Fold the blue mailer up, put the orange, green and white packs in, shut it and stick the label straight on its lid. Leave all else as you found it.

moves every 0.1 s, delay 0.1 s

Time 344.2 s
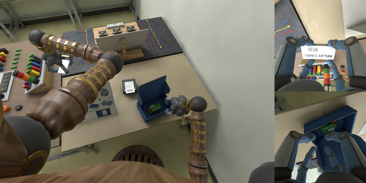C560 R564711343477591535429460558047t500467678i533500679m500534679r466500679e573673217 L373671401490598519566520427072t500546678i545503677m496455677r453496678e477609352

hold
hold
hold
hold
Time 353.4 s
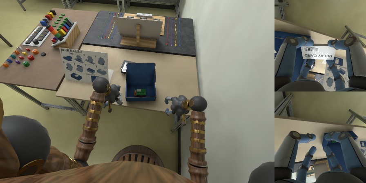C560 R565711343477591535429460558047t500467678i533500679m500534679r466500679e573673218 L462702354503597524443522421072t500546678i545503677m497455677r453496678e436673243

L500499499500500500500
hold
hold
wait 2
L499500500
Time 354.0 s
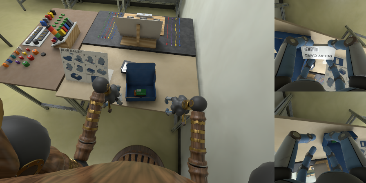C560 R565711343477591535429460558047t500467678i533500679m500534679r466500679e573673218 L462702354503597524443521421072t500546678i545503677m497455677r453496678e437673243

hold
hold
L503501500
L518507507498502500500
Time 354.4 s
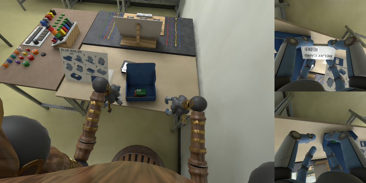C560 R565710343477591535429460558047t500467678i533500679m500534679r466500679e573673218 L464703354503597523442521421072t500546678i545503677m496455677r453496678e437673244

L535514515497504501500
L543517520496504501500
L544517520496504501500
L544516519496504500500
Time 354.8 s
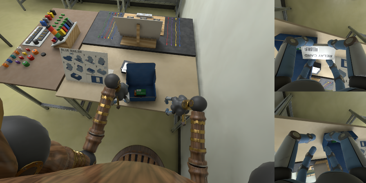C560 R565711343477591535429460558047t500467678i533500679m500534679r466500679e573673218 L479710362503598518438516423072t500546678i545503677m497455677r453496678e446675256

L543516519496504500500
L542516519497504500500
L542515521497504500500
L538514527496503501500
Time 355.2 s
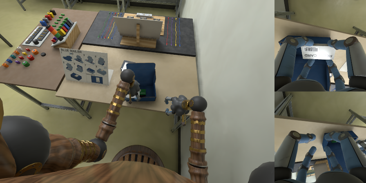C560 R564710343477591535429460558047t500467678i533500679m500534679r466500679e573673218 L498718372504599511433511426072t500546678i545503677m496455677r453496678e457673270

L532512534495502501500
L525511540494501502500
L518513541494500502500
L510523528497500501500
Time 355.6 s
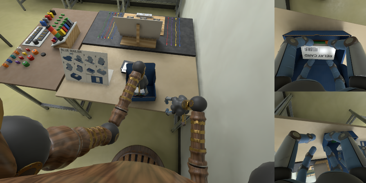C560 R564711343477591535429460558047t500467678i533500679m500534679r466500679e573673218 L510724388501600501432501427072t500546678i545503677m497455677r453496678e472666291

L504533513499500501500
L500532503
L498524499
L497519498
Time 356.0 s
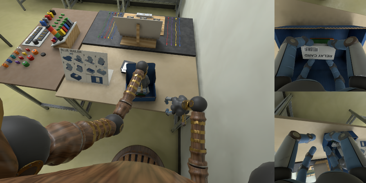C560 R564710343477591535429460558047t500467678i533500679m500534679r466500679e573673217 L511738392499600499432499427072t500546678i545503677m497455677r453496678e474664295

L498515499
L499508499
L499502499
hold
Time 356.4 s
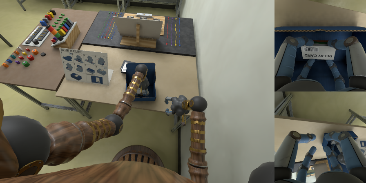C560 R564711343476591535429460558047t500467678i533500679m500534679r466500679e573673218 L511742392500600500432499427072t500546678i545503677m497455677r453496678e474664295

hold
hold
Lt499493498i492496498m504509498r512504497
Lt500498499i497497499m503503499r504504499
Lt500501500i501500500m500499500r499500500
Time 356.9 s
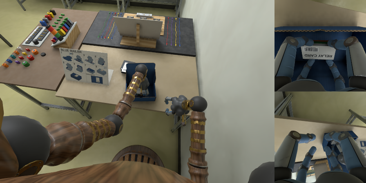C560 R564711343476591535429460558047t500467678i533500679m500534679r466500679e573673218 L511742392500600500432500427072t500546678i545504677m496454677r452495678e473664295

Lt500501500r499501500
Lt500502500i502499500m501498500r499501500
Lt500502500i503498500m501498500r498502500
Lt500506500i507498500m502494500r494503500
Lt500514500i515496501m504486501r487504500
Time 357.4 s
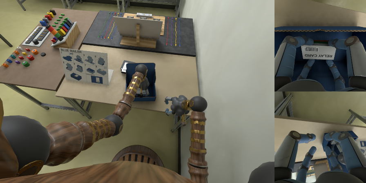C560 R564711343476591535429460558047t500467678i533500679m500534679r466500679e573673218 L511742392500600500432500427080t500550678i549504677m496451678r449496678e473664295

Lt500514500i514496501m504486501r487505500
Lt500508501i509497501m502491501r492503500
Lr498501501
Lm500499500
